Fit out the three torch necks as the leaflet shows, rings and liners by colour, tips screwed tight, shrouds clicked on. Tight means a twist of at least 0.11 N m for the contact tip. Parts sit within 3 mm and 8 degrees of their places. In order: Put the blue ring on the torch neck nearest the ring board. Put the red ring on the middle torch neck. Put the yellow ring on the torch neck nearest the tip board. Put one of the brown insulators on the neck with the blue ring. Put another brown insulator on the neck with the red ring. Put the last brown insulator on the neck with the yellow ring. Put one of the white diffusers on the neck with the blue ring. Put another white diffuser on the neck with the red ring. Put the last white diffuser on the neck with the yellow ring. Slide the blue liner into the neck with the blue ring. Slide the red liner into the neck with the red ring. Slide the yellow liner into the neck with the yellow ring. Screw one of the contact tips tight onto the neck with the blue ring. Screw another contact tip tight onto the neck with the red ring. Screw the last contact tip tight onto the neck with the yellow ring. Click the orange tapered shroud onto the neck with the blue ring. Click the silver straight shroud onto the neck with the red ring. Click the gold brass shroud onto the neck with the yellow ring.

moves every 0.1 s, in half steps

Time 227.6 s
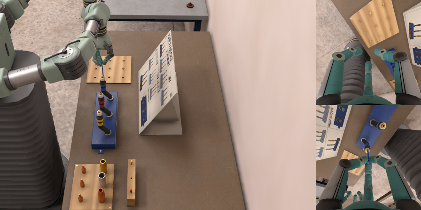C546 R453776580500600499400500496002t500491645i509505646m492504646e436721511 L437784639500600500600500504035t500526646i522487646m478487646e387731687

R487504530
hold
R496498502
hold
hold
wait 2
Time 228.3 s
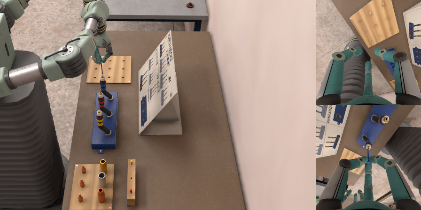C546 R452777583500600499400500496002t500491645i509505646m492504646e436722515 L437784639500600500600500504035t500526646i522487646m478487646e387731687

R498498496
hold
R498498494
hold
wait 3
R500502496502500504500
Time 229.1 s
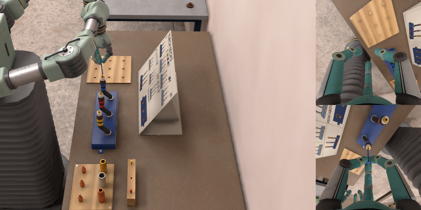C546 R452777583500600499400500496002t500491645i509505646m492504646e436722514 L437784639500600500600500504035t500526646i522487646m478487646e387731687

R502506496502500508500
R502508496502500508500
R500508496
R498506498
R496506498
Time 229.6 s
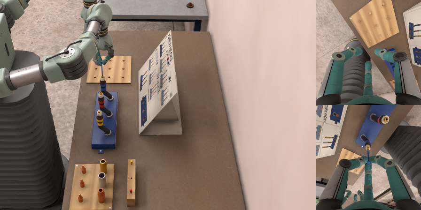C546 R453779583496600500400496496002t500491645i509505646m492504646e437724514 L437784639500600500600500504035t500526646i522487646m478487646e387731687

R496506498
R496508496
R498508496
hold
R498500498
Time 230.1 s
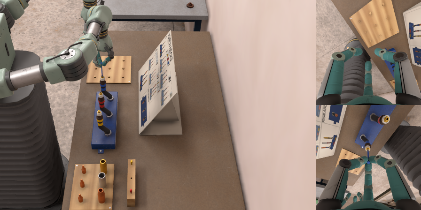C546 R452781582496600500400496496002t500491645i509505646m492504646e437725514 L437784639500600500600500504035t500526646i522487646m478487646e387731687

hold
hold
R498510498
R498524498
R498540498e506540500
R498550498
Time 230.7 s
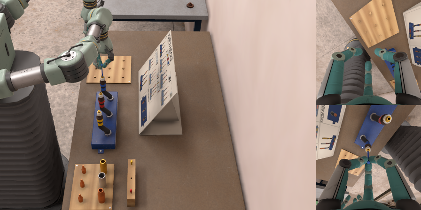C546 R453784583496600500400496496002t500491645i509505646m492504646e437728514 L437784639500600500600500504035t500526646i522487646m478487646e387732687

R496556498
R498554498
R496546496
R498536496
R498522496
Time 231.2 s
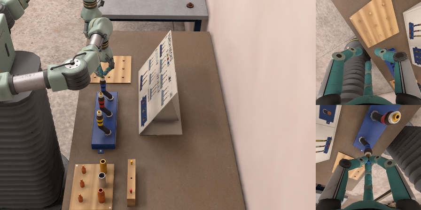C546 R452794583496600500400496496002t500491645i509505646m492504646e439736514 L437784639500600500600500504035t500526646i522487646m478487646e387732687

R498510498
Rt500511494
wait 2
R498498498t500506497i491494495m509496495
R498496498t500501500i499500500m501500500
Rt500498500i501501500m499501500
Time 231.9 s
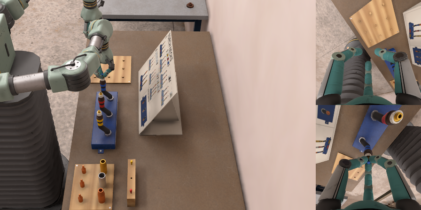C546 R452797583496600500400496496003t500490646i509505646m492504646e439737514 L437784639500600500600500504035t500526646i522487646m478487646e387732687

R498492498t500497500i502501500m498501500
R498480498t500496499i503501499m497501499
R498468494t500495500i505502500m494503500
R501460482
R507464464t500497501
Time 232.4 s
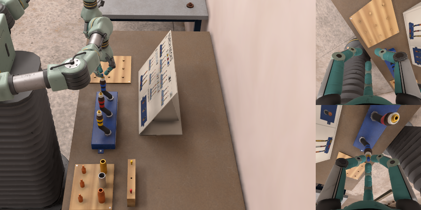C546 R453793582496600500400496496014t500485645i513507646m487507646e439734513 L437784639500600500600500504035t500526646i522487646m478487646e387732687

R514474437t500498501
R523486411i501501500
R528494389
R533496377500502498500
R533498371
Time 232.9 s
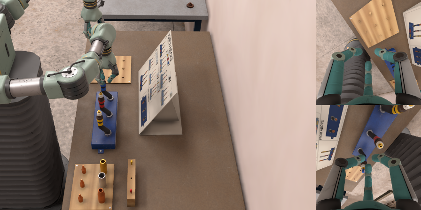C546 R458790564497600500400497496019t500483646i516509647m485508646e439731496 L437784639500600500600500504035t500526646i522487646m478487646e387732687

R535496371
R535498369
R535498369
R535498369
R535498369
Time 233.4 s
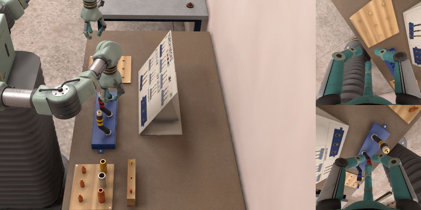C546 R466790537497600500400497496019t500483646i516509647m485508646e436730473 L437784639500600500600500504035t500526646i522487646m478487646e387732687

R535504369500500498500
R533512371
R533524373498500498500
R533534375
R533542377
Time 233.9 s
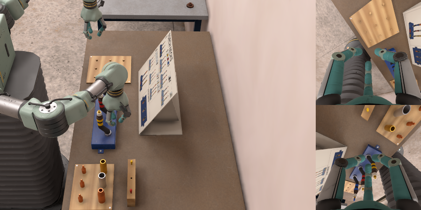C546 R473793510498600500400498496019t500483646i516509647m485508646e429732456 L437784639500600500600500504035t500526646i522487646m478487646e386732688

R533546377500500498500
R533546379
R533548379
R531548379
R531548379498500498500
